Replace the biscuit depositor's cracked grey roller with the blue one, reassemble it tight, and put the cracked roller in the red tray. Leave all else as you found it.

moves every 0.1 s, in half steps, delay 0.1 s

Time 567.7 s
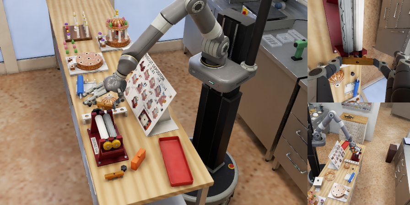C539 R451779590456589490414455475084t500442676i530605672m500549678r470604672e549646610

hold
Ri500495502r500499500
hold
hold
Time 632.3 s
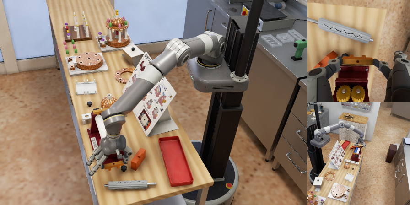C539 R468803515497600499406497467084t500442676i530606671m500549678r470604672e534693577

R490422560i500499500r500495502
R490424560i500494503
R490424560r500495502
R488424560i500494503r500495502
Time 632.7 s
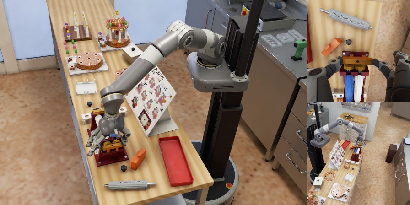C539 R465786528497600498406497467084t500443676i530603672m500549678r470598674e536675585

R488428558i500495503
R491446550
R493474540
R496512522
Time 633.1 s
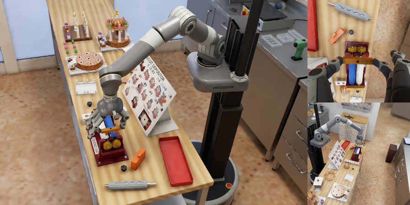C539 R463772540497600498406497467084t500443676i530598676m500549678r470595676e538663593

R497538507e494516487
R500538500
R500524500
R502512501
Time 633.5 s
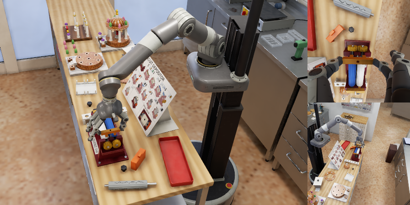C539 R462778542498600499406498467084t500443676i530597676m500550678r470594676e537665592

R499508502
R500504500
hold
hold
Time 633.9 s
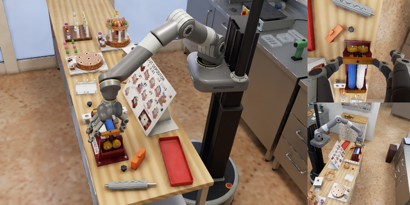C539 R462781542498600499406498467084t500443676i530597676m500550678r470594676e537666592

hold
hold
R502498501498500499500
R502500501497502501500
hold
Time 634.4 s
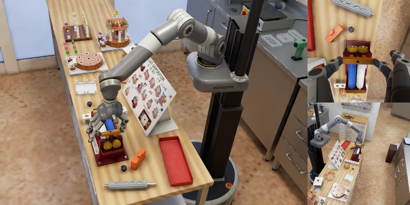C539 R463781542498600499406497467084t500443676i530597676m500550678r470594676e537666592

R502502501
R502504501
R502508501
R500510500
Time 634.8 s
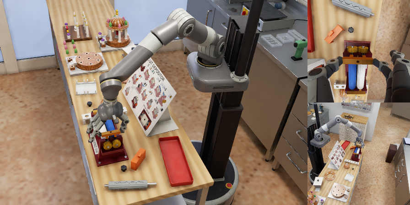C539 R463782542497600498405497468084t500443676i530597676m500550678r470594676e537666592

R500510500
R500508500
R499508502
R499508502
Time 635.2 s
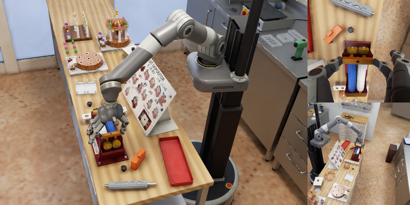C539 R463784542497600498405497468084t500443676i530597676m500550678r470594676e536667592

R500510500
R500510500
R502510501
R502508501
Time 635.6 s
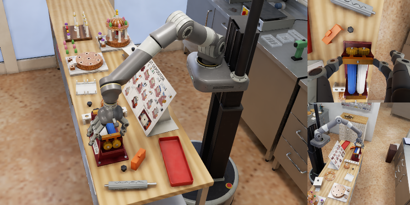C539 R463787542497600498405497468084t500443676i530597676m500550678r470594676e536668591

R500508500
R500504500
hold
hold
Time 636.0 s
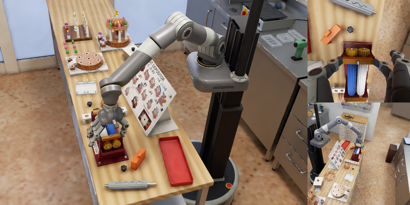C539 R463788542497600498405497468084t500443676i530597676m500550678r470594676e535669591

Rt500510500m500485499
Rt500499500m500499500
Rt500498500m500501500
Rt500497501m500502500
R500496500t500497501m500503500
R500492500t500489501i500508496m500512500r500509496
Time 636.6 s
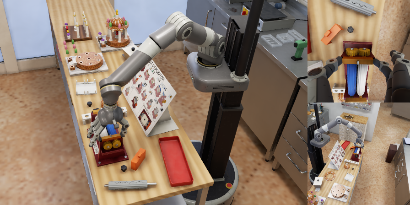C539 R463788542497600498405497468089t500440676i530597676m500552678r470594676e535669591

R499484502t500483500i500515491m500517499r500519490
R499472502t500487500i500515491m500513500r500520489
R504460500500498500500t500494499i500513491r500516489
R511460498500492500500t500501499i500511492r500511491
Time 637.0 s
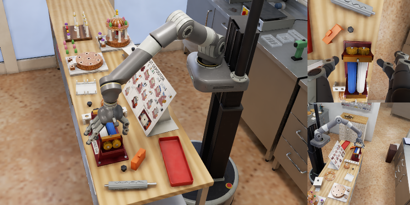C539 R463786542497600498405497468113t500429677i530607671m500565678r470607670e536667592

R533494491501478498500t500504499i500508493r500505496
R559534486501462498500i500508493r500506495
R574554481503454499500
R576556480503450499500r500505496
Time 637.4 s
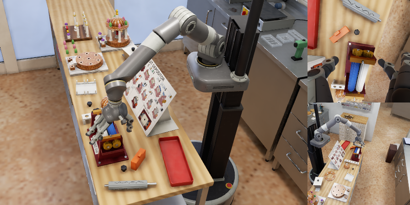C539 R470784541498600498412497452117t500429676i530621660m500569678r470619662e539663593

R577556483503450499500r500505496
R572556485503454499500i500501499r500505496
R566550485501458498500
R557540486501464498500
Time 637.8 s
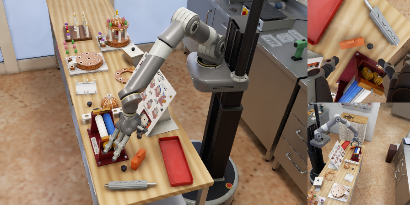C539 R487796537499600499436499423116t500429676i530624657m500569678r470623658e541664590

R540528492500476500500
R526518495500486500500
R513510499501490498500
R507506498
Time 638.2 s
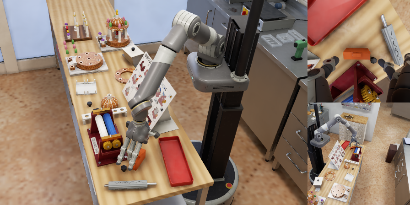C539 R497803534500600500454500411116t500429676i530625657m500569678r470625657e542665588

R503502499500498500500
hold
hold
R499512504
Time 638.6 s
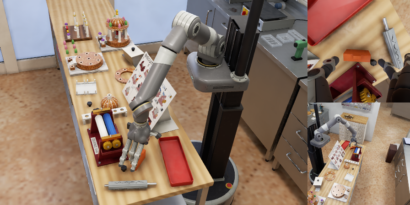C539 R498804534500600500456500410116t500429676i530625657m500569678r470625657e542665588

R498526506500502500500
R500536504
R502536501
R500532500
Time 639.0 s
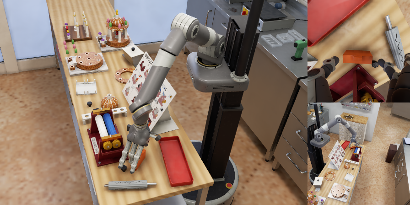C539 R498809535500600500456500410116t500429676i530625657m500569678r470625657e541668587

R500524500
R499512502
hold
hold
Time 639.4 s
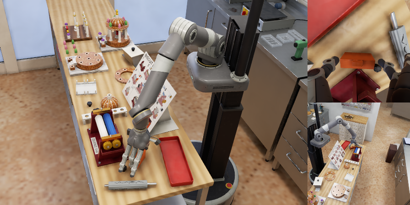C539 R498815535500600500456500410116t500429676i530625657m500569678r470625657e539672585

hold
Rt500504500m500497500
Rt500512500m500489500
hold
Rt500509500m500489500
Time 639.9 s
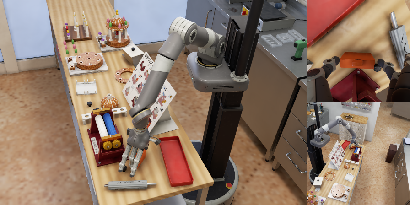C539 R497814535500600500456500410109t500433676i530625657m500565678r470625657e539671585

Rt500505500m500489500
Rt500496501i500499501m500495500r500499501
Rt500504501i500494505m500485499r500495504
Rt500513501i500493506m500476498r500493506
